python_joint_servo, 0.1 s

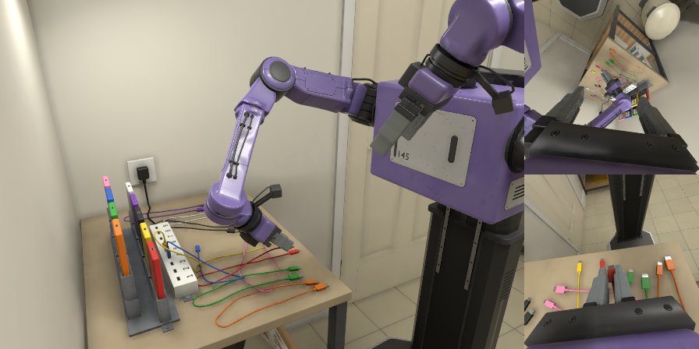R joints 113 14 31 83 9 -102 62, 404 -156 843, -71 -1 -70, 2 100 -3, 15. L joints 153 61 68 128 -20 -82 18, 349 98 1159, 17 -48 -86, 94 34 0, 94. Torso joints 706. Base. Camera 835 520 1343, -45 -81 -37, -87 50 -3
right.servo_j([1.964, 0.245, 0.543, 1.446, 0.149, -1.785, 1.078])
right.gripper.move(0.015)
left.servo_j([2.667, 1.056, 1.187, 2.234, -0.353, -1.424, 0.318])
left.gripper.move(0.094)
torso.move(0.706)
base.move(0.000, 0.000, 0.000)

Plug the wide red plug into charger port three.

right.servo_j([2.133, 0.308, 0.523, 1.549, -0.066, -1.553, 1.017])
right.gripper.move(0.000)
left.servo_j([2.666, 1.054, 1.187, 2.232, -0.353, -1.424, 0.317])
